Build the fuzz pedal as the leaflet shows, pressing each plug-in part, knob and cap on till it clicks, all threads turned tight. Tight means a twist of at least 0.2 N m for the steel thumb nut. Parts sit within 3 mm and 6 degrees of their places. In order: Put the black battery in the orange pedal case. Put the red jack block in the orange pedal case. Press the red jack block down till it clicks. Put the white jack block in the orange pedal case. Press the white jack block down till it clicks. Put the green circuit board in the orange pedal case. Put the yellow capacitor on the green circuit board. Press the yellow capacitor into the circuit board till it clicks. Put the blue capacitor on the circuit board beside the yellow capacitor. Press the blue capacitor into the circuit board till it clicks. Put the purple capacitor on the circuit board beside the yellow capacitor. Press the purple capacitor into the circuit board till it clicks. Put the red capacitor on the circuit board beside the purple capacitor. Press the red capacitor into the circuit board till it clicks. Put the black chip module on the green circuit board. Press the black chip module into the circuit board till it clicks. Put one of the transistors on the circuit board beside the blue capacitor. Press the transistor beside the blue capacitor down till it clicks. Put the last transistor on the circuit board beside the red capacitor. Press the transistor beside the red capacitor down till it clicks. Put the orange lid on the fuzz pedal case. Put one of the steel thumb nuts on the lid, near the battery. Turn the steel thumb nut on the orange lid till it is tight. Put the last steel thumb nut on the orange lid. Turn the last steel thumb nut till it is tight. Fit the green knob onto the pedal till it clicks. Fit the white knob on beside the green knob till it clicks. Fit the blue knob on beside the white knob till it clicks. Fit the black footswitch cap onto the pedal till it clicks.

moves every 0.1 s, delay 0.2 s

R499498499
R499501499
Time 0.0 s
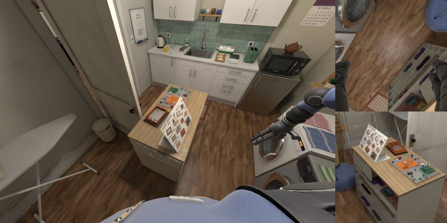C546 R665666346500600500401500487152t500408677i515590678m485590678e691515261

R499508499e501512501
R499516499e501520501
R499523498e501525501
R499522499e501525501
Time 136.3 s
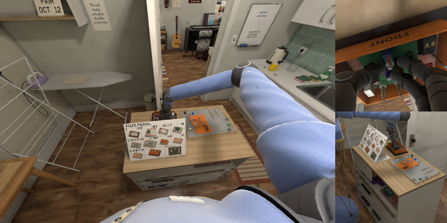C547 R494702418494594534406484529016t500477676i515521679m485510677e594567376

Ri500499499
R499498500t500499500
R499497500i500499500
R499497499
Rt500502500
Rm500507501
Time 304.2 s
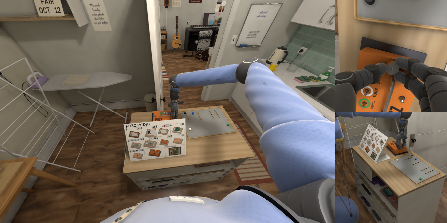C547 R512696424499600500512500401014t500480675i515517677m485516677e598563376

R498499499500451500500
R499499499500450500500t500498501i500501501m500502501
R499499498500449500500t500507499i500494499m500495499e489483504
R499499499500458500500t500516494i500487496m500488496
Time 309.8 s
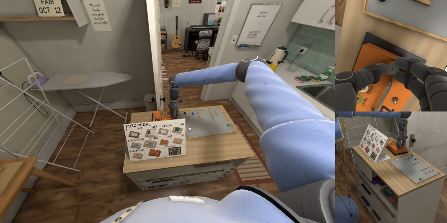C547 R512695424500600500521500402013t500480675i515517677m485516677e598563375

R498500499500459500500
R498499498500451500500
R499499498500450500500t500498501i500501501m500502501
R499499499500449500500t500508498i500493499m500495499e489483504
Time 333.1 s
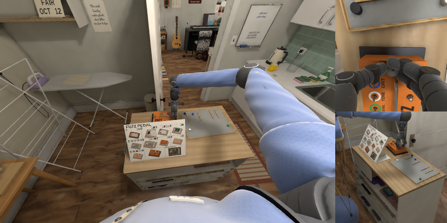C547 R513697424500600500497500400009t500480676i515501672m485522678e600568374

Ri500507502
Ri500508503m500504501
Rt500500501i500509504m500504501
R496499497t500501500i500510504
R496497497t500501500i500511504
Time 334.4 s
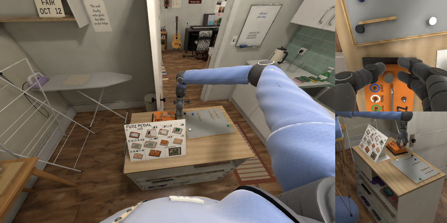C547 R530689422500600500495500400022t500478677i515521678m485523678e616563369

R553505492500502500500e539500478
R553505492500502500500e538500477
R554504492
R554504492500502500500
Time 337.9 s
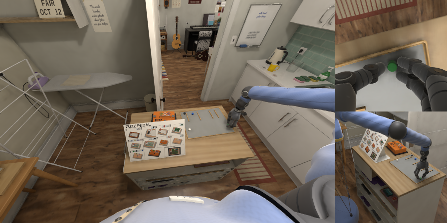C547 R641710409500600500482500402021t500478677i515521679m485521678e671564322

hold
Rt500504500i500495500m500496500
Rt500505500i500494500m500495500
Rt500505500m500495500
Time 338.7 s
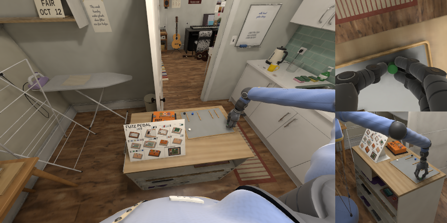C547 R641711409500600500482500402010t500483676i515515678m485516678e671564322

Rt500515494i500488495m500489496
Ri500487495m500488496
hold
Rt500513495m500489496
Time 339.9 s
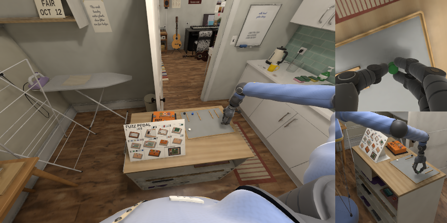C547 R622701413500600501472501404008t500484675i515514678m485515677e667562328

R446492508499508500500i500491496
R446492507499508500500
R446492508500508500500
R446492507500508500500e474503525
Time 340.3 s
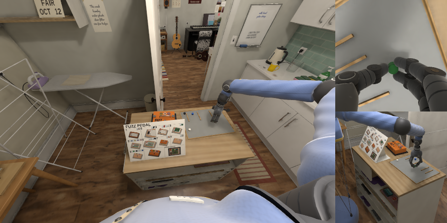C547 R602699416500600500461500408008t500484675i515514678m485515677e661563335

R446492508500508501500e471502527
R447492508500508500500
R447492507500508500500
R446492507500508500500
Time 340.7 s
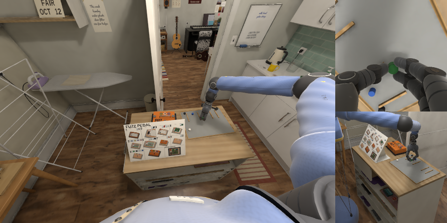C547 R576696420500600500449500414008t500484675i515514678m485515677e646565349

R446492508500508500500
R446492508500508500500e462505525
R446492508500508500500e461503524
R446492508501508500500e460503523
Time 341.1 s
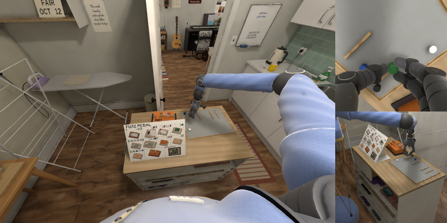C547 R553693423500600500439500421008t500484675i515514678m485515677e631567360

R446492508501508500500
R446492507500508500500
R447492507500508500500e454496521
R446492507501508500500e453487520
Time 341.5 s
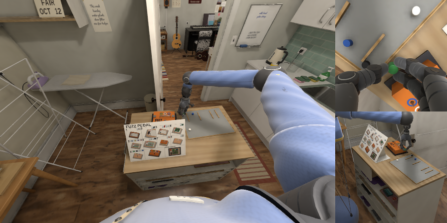C547 R530690427501600500429500429008t500484675i515514678m485515677e614568369

R446491508501508500500e453494517
R447492507500508500500e453502514
R447493508500508500500e452502512
R446493508501508500500e446489513
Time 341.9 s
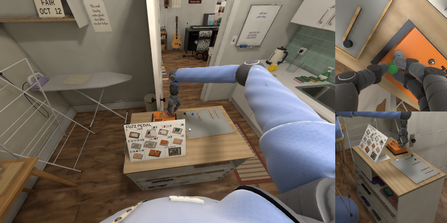C547 R510688430501600500422501437008t500484675i515514678m485515677e599565375

R448495507501508500500e443479512
R462504505501506500500e456489507
R479514502
R492512501500501501500
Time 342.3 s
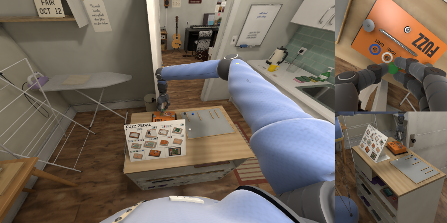C547 R487688433501600500415501448008t500484675i515514678m485515677e572559381

hold
R500499499
R499499498501500500500
hold
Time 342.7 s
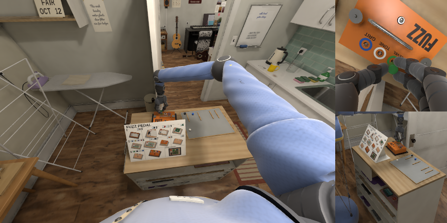C547 R485691434500600500414500448008t500484675i515514678m485515677e570562381

hold
hold
hold
R500499498
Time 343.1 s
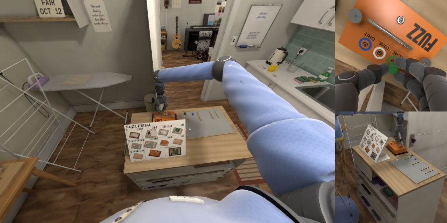C547 R484691434500600500414501448008t500484675i515514678m485515677e570562381

R500499498
R500499498
hold
hold
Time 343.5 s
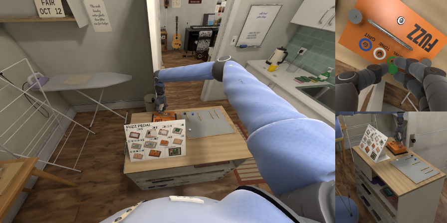C547 R485692433500600500414500448008t500484675i515514678m485515677e570562381

hold
R499503498499500503500
R500507498499500506500
R501507499
R500504500
hold
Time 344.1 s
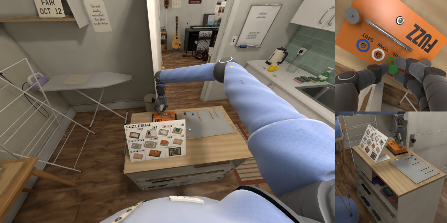C547 R485694433496600499414496449008t500484675i515514678m485515677e573564381

hold
hold
hold
R500501498t500512495i500489496m500489496
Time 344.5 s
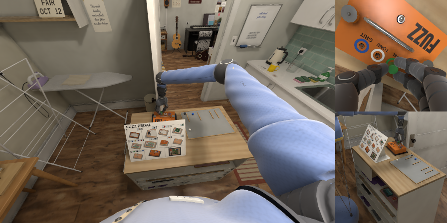C547 R485695433495600499414495448008t500484675i515514677m485515677e574565380

R499504498t500517493i500485494m500486494
R499505499t500518492m500485494
R499505499i500485494
R500506499
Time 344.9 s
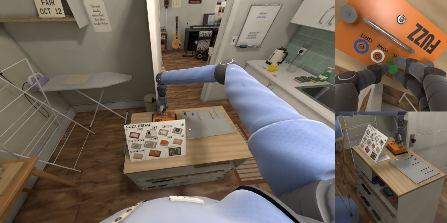C547 R485696433495600499414495449007t500485675i515514677m485514677e573566380

R500507498
R500507498499501500500
hold
R499506498500500500500
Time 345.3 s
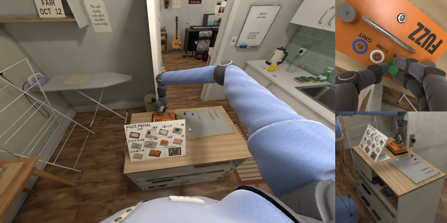C547 R484698434495600499414495449006t500485675i515514677m485514677e573567381

hold
Rt500514494i500489496m500489496
R499502498t500505498i500496499m500496499
R499499498t500499500i500501500m500501500
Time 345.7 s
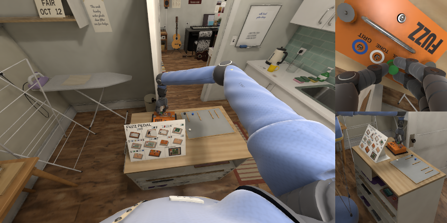C547 R484698434495600499414495449006t500485675i515514677m485514677e573567381

R500498498t500498500i500502500m500502500
R500498498t500498500i500503500m500503500
Ri500502500
R499496498
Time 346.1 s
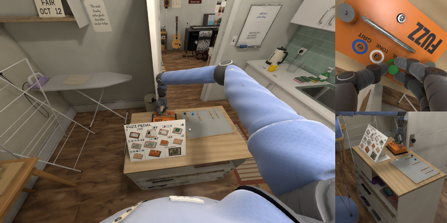C547 R485697433495600499414495449011t500483675i515516677m485516678e573567380

R499488499
R500478499t500499500i500501500m500501500
R504468496500497500500i500502500
R510464492500493500500t500498500i500503500m500502500e513476501
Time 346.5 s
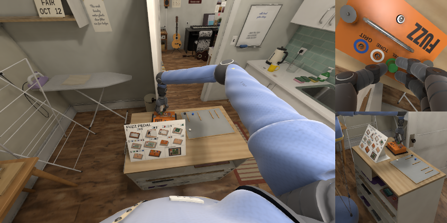C547 R485693433495600499414495449014t500482675i515517677m485518678e575564380

R524479485501484499500t500497501
R537499476501474499500m500502500
R544509473501470499500t500498501
R545510473501469499500
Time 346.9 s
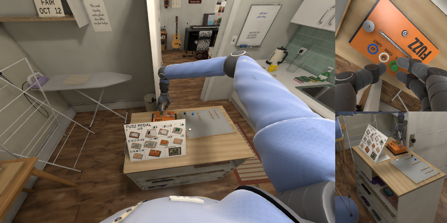C547 R495684427495600500428497430019t500479676i515520678m485520678e587555379

R544511472500469498500i500501500e534492489
R543511471500469499500t500499500e534490489
R543511472501470499500e535492488
R545512471501470498500
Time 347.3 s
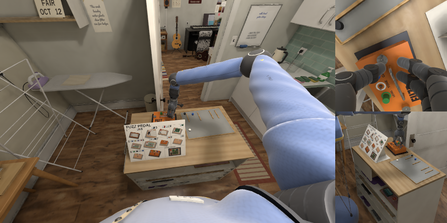C547 R514690416497600500468499405020t500478676i515521678m485521678e603552374

R544508473500469499500
R544511472500469499500
R543510473500470499500
R542511473500471498500e538511480
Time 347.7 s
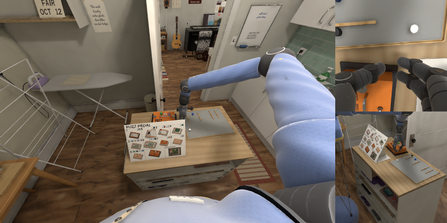C547 R534695405498600500514501401021t500477676i515521678m485521678e619549368

R533513478500477499500
R523515485500484499500
R510508494500492499500
hold
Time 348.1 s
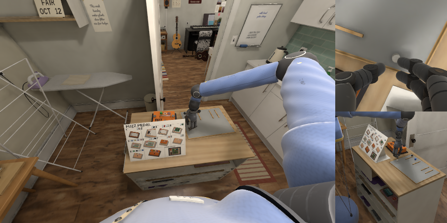C547 R548700396499600501547501412021t500477676i515521678m485521678e631551361

hold
R499498499500500500500
hold
R500500499
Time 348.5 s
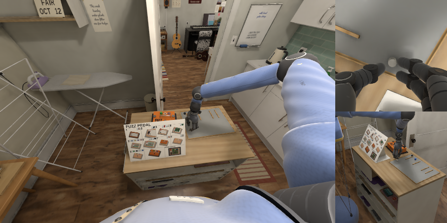C547 R549701396500600500549500413021t500477676i515521678m485521678e632551361

R499509499e501515499
R498518498e501528498
R499520498e501525498
R499516499e498516500
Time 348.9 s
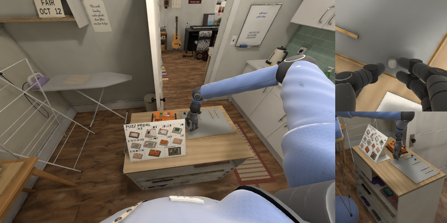C547 R549704396500600500549500413021t500477676i515521678m485521678e632554361

R498509498e499509500
R498501498e499505500
hold
Rt500503500i500497500m500497500
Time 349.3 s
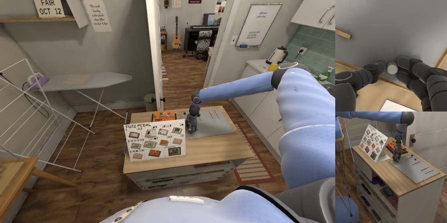C547 R549710395500600500549500413021t500478676i515521678m485521678e631561361

Rt500504500i500496500m500496500
Rt500504500
Rt500504500i500496500m500496500
Rt500503499i500498499m500498499
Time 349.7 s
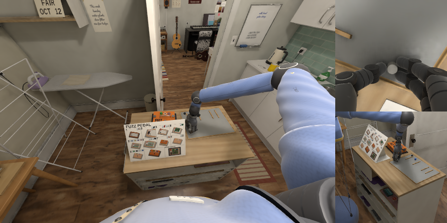C547 R549710395500600500549500413014t500481676i515518678m485518678e631561361

Rt500512495i500491497m500491497
Rt500520491i500485494m500485494
Rt500520491i500485494m500484494
Ri500485494
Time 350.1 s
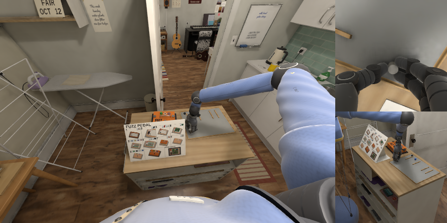C547 R549710395500600500549500413007t500485675i515515677m485515677e631561361

Rt500516492
Rt500515493i500486495m500487495
Ri500487495m500488495
Rt500514494i500488495
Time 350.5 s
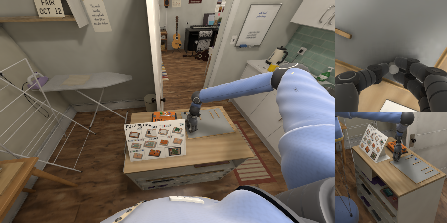C547 R549710395500600500549500413007t500486675i515515677m485514677e631561361

Rt500513494
R499498499i500488496m500489496
Rt500513495i500489496
hold
Rt500512495
Rm500490496
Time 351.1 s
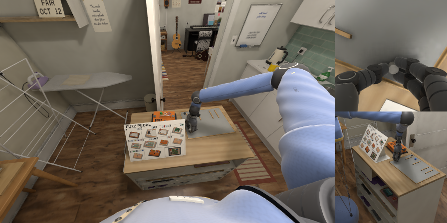C547 R549710395500600500549500413007t500485675i515515677m485515677e631561361

R499489500t500511495i500490496
R498473500m500491496
R489464505500498500500
R476466514500495499500t500510496
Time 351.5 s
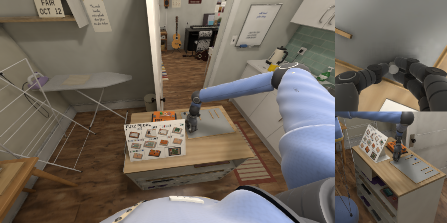C547 R549707395500600500549500413007t500485675i515515677m485515677e633558360

R464473523500493499500
R457481528499492499500e459491523
R456486529499492500500e456492523
R456486529500492500500
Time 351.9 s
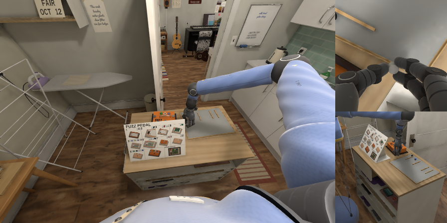C547 R537694403500600500556501417007t500485676i515515677m485515677e621552367

R457485529501492500500
R457488527501492500500
R456485529501492500500
R455486529501492500500
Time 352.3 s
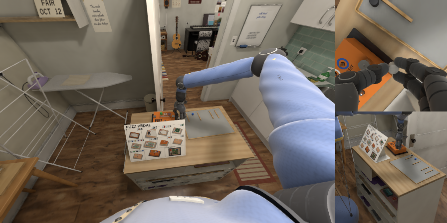C547 R521691414500600499564500424007t500485676i515515677m485514677e607551373

R456489529501492500500
R457493528501491500500e448498510
R465503522501493500500e455505508
R480516512
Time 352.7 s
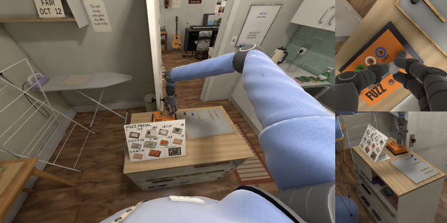C547 R502686427500600500573500432007t500485676i515515677m485514677e587549379

R493518504
R499512499
R500500499501500500500
hold
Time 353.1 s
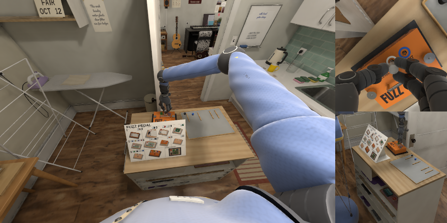C547 R493691433500600499578499437007t500485676i515515677m485514677e574553381

hold
hold
R498504500497500500500
R498508502494500500500
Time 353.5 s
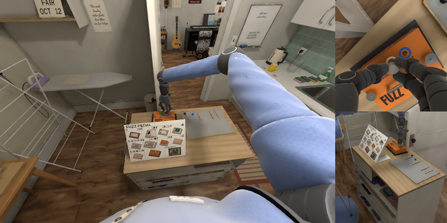C547 R493691434500600500578500437007t500485676i515515677m485514677e574553381

R498508501
R499505499
hold
hold
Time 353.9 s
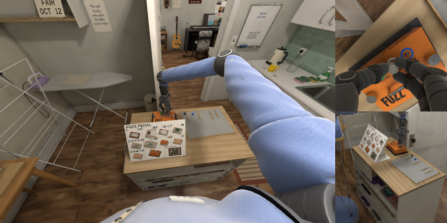C547 R492695434500600495578496437007t500485676i515515677m485514677e570556381

hold
hold
R499501499t500514494i500488495m500489496
R499504499t500518491i500485493m500486494
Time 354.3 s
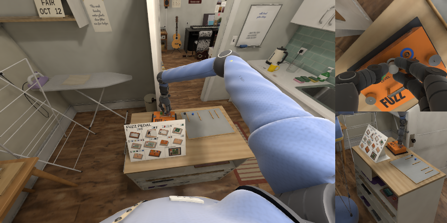C547 R492695434500600495578497437007t500485676i515515677m485514677e570556381

R499505499t500519491i500484493m500485494
R499504499
R500505499t500519491m500484494
R500507499
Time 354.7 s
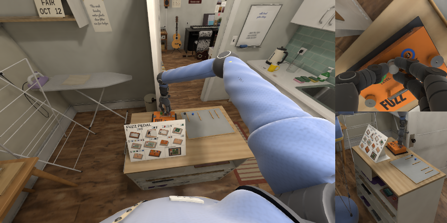C547 R492697434500600495578497437006t500485675i515514677m485514677e570557381

Ri500484494
R500506498t500519491
hold
hold
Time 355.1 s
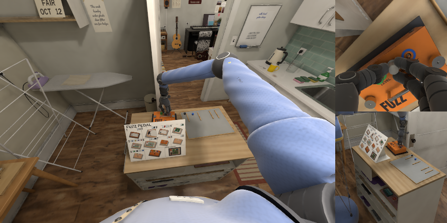C547 R492698435500600495578497437006t500486675i515514676m485514677e569558382

R500501499t500510496i500491497m500492497
R500498499t500499500i500499500m500499500
R500498499t500498500i500501500m500501500
R500497499t500498500i500502500m500502500
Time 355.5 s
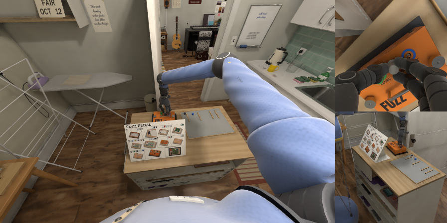C547 R492697435500600495578496437008t500485675i515515677m485515677e569558382

hold
R500495498i500501500
R499485498
R501475499t500499499i500502499m500501499
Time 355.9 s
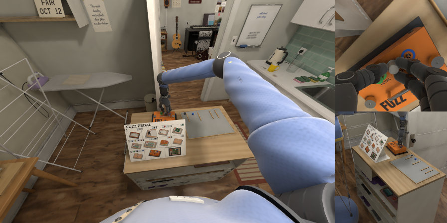C547 R492696434500600495578497437012t500482675i515517677m485517677e570557381

R514474501t500498500i500501500m500502500
R530482502t500497501i500502501m500503501
R543494504t500497501i500502501m500503501
R550506505501501500500t500497501i500502501e533500495
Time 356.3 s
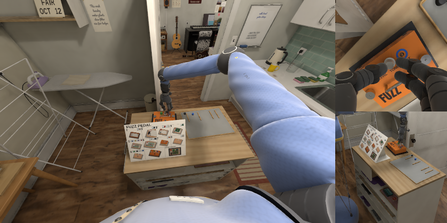C547 R499687435500600495578497437015t500481675i515519677m485519677e578551381

R553512506
R553512506501500500500
R553511505501500500500i500501500
R553511504501501500500
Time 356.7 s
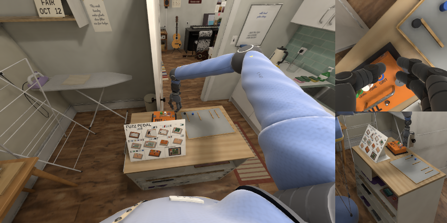C547 R518691438500600496577498436019t500478676i515520678m485520678e589550378

R553511505502501500500
R553511505
R552511505e523505491
R548510505501501499500
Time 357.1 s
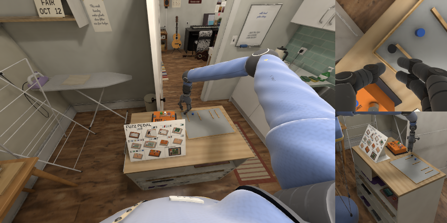C547 R544697441500600498577499436020t500478676i515521678m485520678e608553373

R538507504502501499500
R528505502
R514501501
R504499499
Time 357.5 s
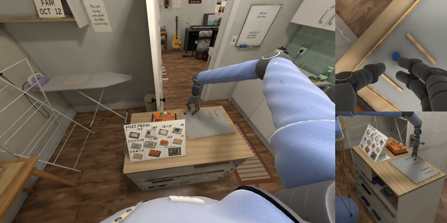C547 R560701443500600500576500435020t500478676i515521678m485521678e614554370

hold
hold
R499508500
R499518500
